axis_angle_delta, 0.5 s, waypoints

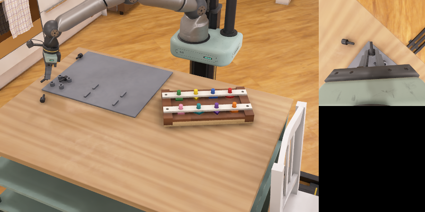R 641 -459 68, 18 -19 -97, -72 -69 0, 19. Camera 1871 695 1098, -72 -35 -60, -43 90 -1

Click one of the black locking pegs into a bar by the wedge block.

position: -0.1 11.6 6.1; rotation: 0.72 0.69 0.00 12.0; gripper: 0.0
